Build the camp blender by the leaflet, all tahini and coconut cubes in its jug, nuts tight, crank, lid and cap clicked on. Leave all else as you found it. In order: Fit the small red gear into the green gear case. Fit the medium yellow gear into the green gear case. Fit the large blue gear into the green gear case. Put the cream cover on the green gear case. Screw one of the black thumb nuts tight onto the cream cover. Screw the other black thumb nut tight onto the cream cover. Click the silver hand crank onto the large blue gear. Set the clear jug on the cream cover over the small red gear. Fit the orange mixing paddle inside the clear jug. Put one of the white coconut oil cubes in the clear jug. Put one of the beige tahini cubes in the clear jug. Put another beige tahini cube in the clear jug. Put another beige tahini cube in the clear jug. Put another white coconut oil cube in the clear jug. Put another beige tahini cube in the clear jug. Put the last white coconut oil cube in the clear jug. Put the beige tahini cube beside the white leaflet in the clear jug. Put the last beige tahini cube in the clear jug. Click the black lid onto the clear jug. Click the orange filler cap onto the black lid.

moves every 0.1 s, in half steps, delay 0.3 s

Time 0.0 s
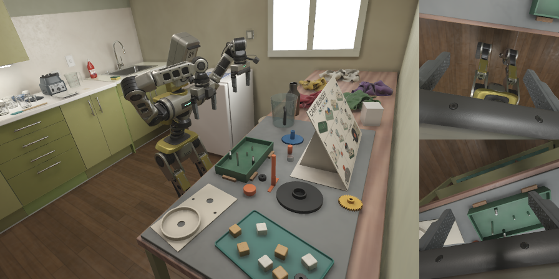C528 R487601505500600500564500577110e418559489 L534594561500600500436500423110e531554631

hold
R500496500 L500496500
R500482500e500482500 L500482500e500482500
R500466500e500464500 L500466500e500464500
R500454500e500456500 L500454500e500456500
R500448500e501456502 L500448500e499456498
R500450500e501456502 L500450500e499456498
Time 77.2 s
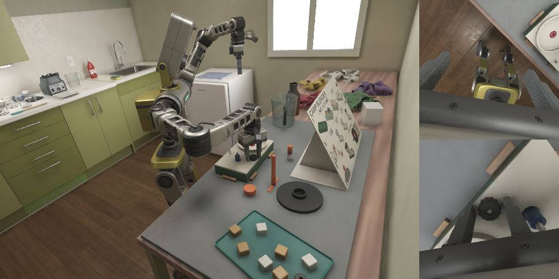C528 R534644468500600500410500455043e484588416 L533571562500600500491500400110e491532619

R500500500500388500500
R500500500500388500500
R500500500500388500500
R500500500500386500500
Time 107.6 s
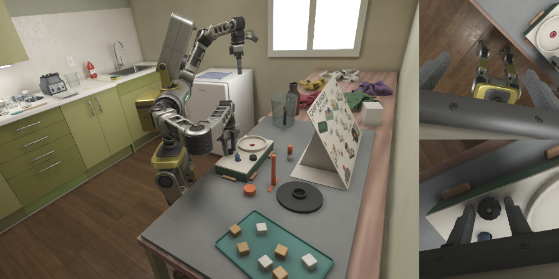C528 R510644484500600500549500587044e485587417 L533571562500600500491500400110e491531619

R500500500500382500500e499498498
R500500500500384500500
R500500500500392500500
R500500500500430500500
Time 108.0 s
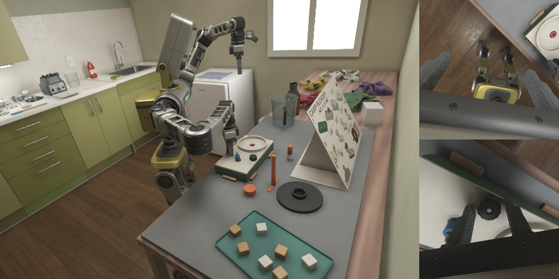C528 R510644484500600500475500597044e485587417 L533571562500600500491500400110e491532619

R500500500500474500460
R500500500500496500460
R500500500500500500460
R500500500500502500490
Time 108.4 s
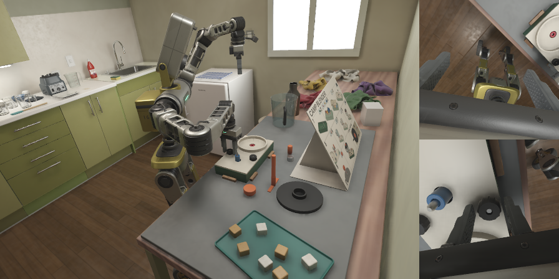C528 R510644484500600500417500556044e485587417 L533571562500600500491500400110e491531619

R500500500500510500490
R500500500500548500490e500496500
R500500500498592501500
R500500500498614501500
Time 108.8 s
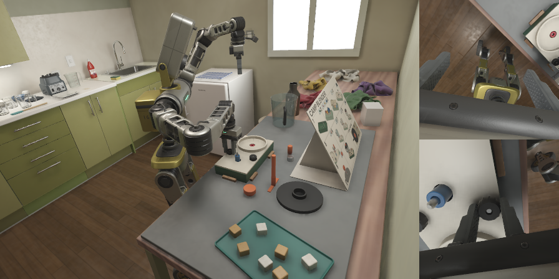C528 R510644485500600500416500555032e485587417 L533571562500600500491500400110e491531619

R500500500500616500500e499498498
R500500500500616500500
R500500500500618500500
R500500500500618500500e499494498
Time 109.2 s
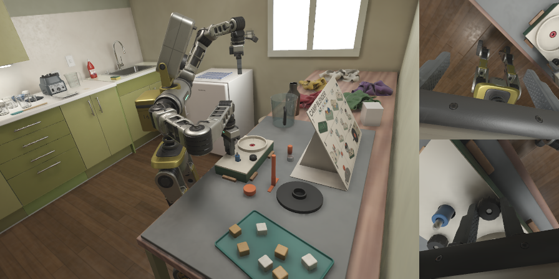C528 R510644485500600500459500591032e485587417 L533571562500600500491500400110e491531619

R500500500500618500500
R500500500500618500500
R500500500500618500500
R500500500500616500500
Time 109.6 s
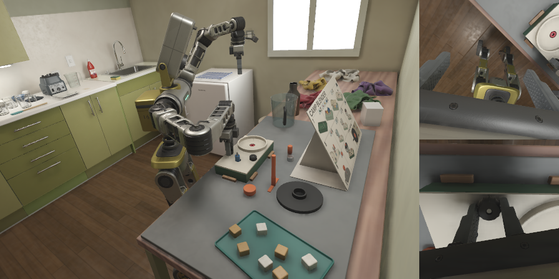C528 R510644485500600500553500585032e485586417 L533571562500600500491500400110e491532619

R500500500500616500500e500496500
R500500500500618500500
R500500500500618500500
R500500500500618500500
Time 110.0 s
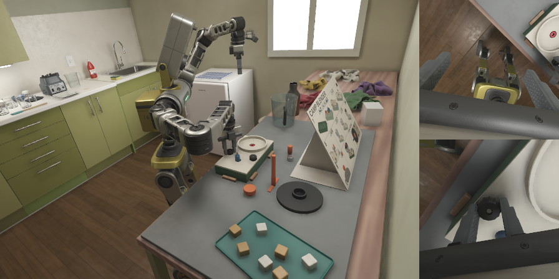C528 R510644485500600500599500514032e485587417 L533571562500600500491500400110e491532619

R500500500500618500500e500500500
R500500500500618500500
R500500500500616500500
R500500500500616500500e499496498
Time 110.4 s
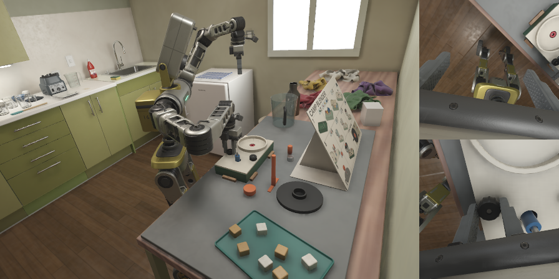C528 R510644485500600500581500441032e485587417 L533571562500600500491500400110e491532619

R500500500500618500500
R500500500500618500500
R500500500500618500500
R500500500500618500500e499494498
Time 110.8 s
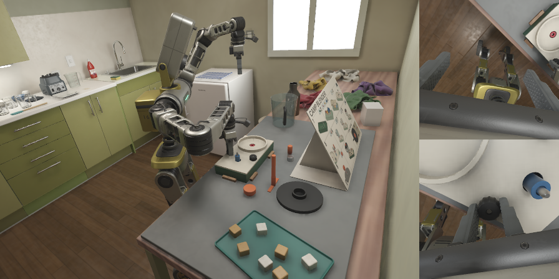C528 R510644485500600500496500400032e485587417 L533571562500600500491500400110e491532619

R500500500500618500500
R500500500500618500500
R500500500500610500500
R500500500500568500500
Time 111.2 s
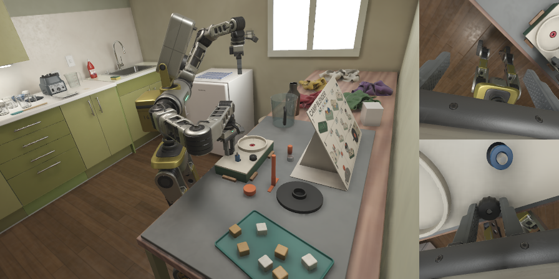C528 R510644485500600500420500440032e485586417 L533571562500600500491500400110e491532619

R500500500500524500500
hold
hold
R500500500500500500513
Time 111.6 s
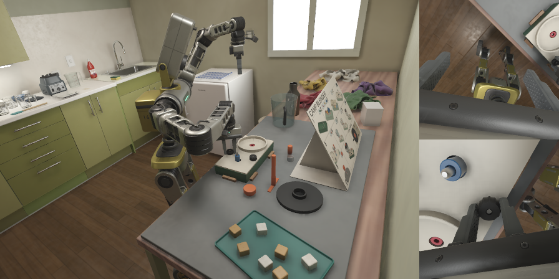C528 R510644485500600500400500497032e485587417 L533571562500600500491500400110e491532619

hold
hold
hold
R500500500500492500500
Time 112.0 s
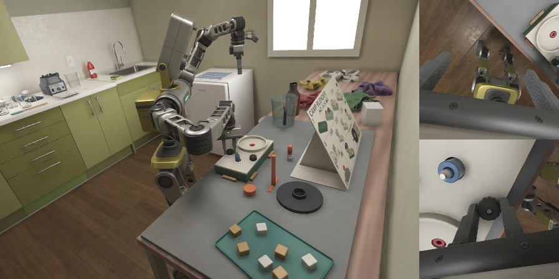C528 R510644485500600500400500499045e485587417 L533571562500600500491500400110e491532619

R500500500500458500500
R500500500500420500500e500494500
R500500500500400500500
R500500500500396500500
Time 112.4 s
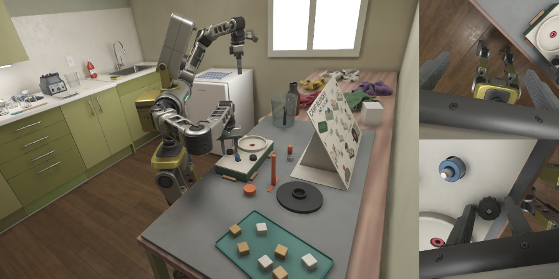C528 R510644485500600500400500492045e485587417 L533571562500600500491500400110e491532619

R500502500500396500500
R500500500500396500500
R500500500500396500500e500498500
R500500500500396500500
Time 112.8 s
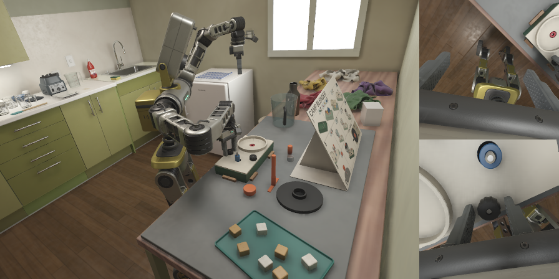C528 R510644484500600500431500428045e485587417 L533571562500600500491500400110e491531619

R500500500500396500500
R500500500500396500500
R500500500500398500500e499496498
R500500500500398500500
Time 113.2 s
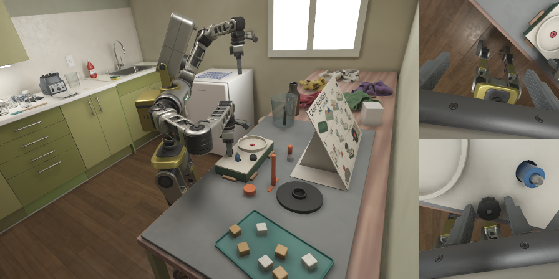C528 R510644484500600500501500400045e485587417 L533571562500600500491500400110e491531619

R500500500500396500500
R500500500500402500500
R500500500500440500500
R500500500500478500460
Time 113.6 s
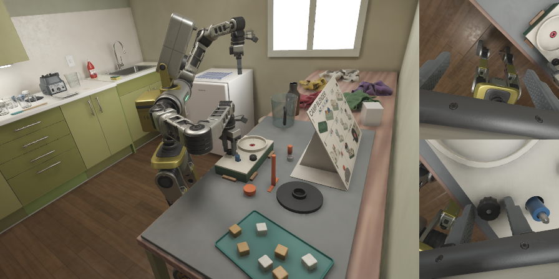C528 R510644484500600500570500429045e485587417 L533571562500600500491500400110e491532619

R500500500501496502460
R500500500501500502460
hold
R500500500500508500500
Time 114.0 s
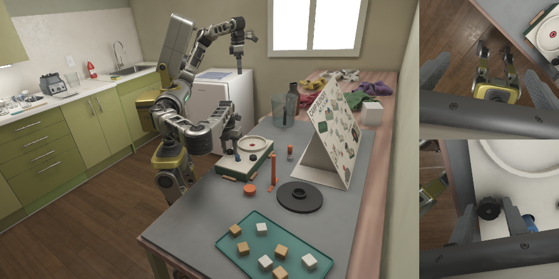C528 R510644484500600500592500460030e485587417 L533571562500600500491500400110e491532619

R500500500500544500500e500492500
R500500500500582500500
R500500500500600500500
R500500500502604499500
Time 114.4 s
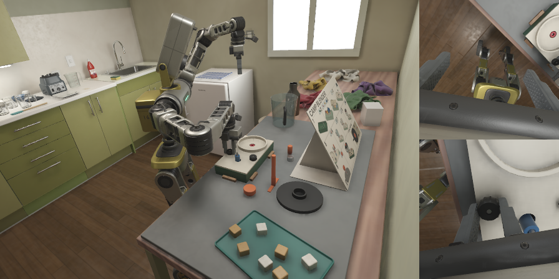C528 R510644484500600500585500448030e485587417 L533571562500600500491500400110e491531619

R500500500500604500500
R500500500500602500500e499494498
R500500500500602500500
R500500500500604500500
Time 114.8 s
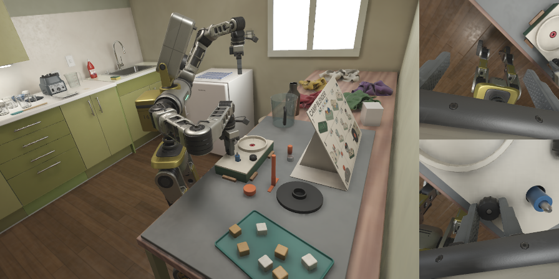C528 R509644485500600500535500406030e485587417 L533571562500600500491500400110e491531619

R500500500500604500500
R500500500500604500500
R500500500500604500500e499498498
R500500500500604500500
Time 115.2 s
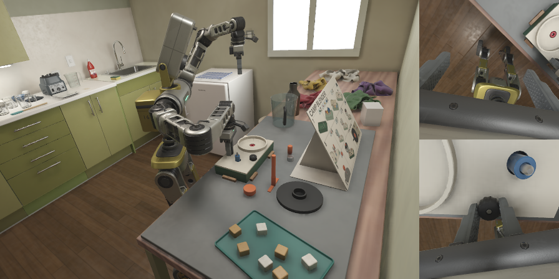C528 R509644485500600500460500408030e485587417 L533571562500600500491500400110e491532619

R500500500500606500500
R500500500500602500500
R500500497500566500500
R500500497500528500500
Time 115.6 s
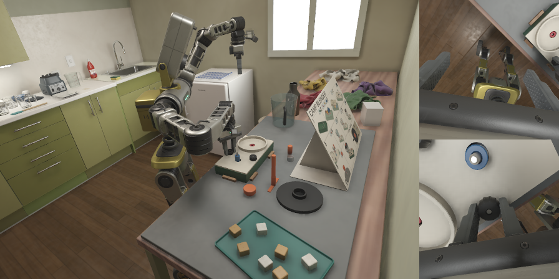C528 R509644485500600500405500469032e485587417 L533571562500600500491500400110e491531619

hold
hold
R500500500500500500513
hold
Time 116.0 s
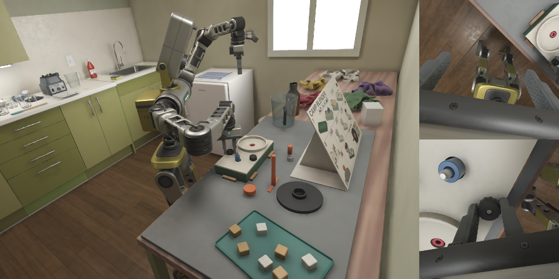C528 R510644484500600500400500498031e485588417 L533571562500600500491500400110e491531619

hold
hold
R500500500500494500500e500494500
R500500500500462500500e500492500
R500500500500428500500
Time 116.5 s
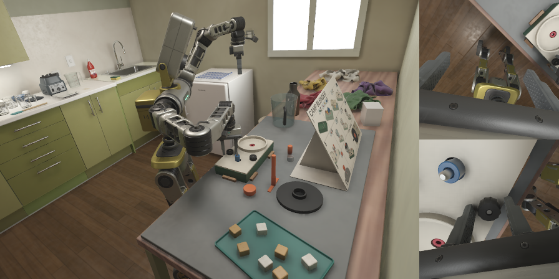C528 R510644484500600500400500498044e485588417 L533571562500600500491500400110e491531619

R500500500500412500500
R500500500500408500500
R500500500499406498500
R500500500499414498500
